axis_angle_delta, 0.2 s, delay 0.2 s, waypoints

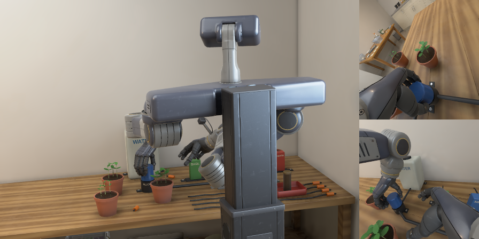R 539 34 139, 5 72 -69, 100 -7 0, 87, tips 15 -4 124, 24 98 125, 6 97 125, -10 40 66, -21 39 60. L 607 187 91, 4 -8 -100, 48 -88 9, 52, tips 15 -12 125, 21 -79 126, 4 -79 125, -13 -78 122, -27 -80 109. Base. Camera -1425 520 754, 95 -23 -21, -25 -97 -5

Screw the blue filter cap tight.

right position: 0.0 0.1 0.0; thumb: 0.0 0.0 0.0; index: 0.0 0.0 0.0; middle: 0.0 0.0 0.0; ring: 0.0 0.0 0.0; little: -0.1 0.0 0.0
left position: 0.1 -0.1 0.0; rotation: 0.00 0.00 -1.00 33.0; gripper: 3.2; thumb: 0.4 -4.5 -1.4; index: -0.1 2.4 -0.5; middle: 0.0 1.1 -0.3; ring: 0.0 0.4 0.0; little: 0.0 0.3 0.0
base: 0.0 0.0 0.0
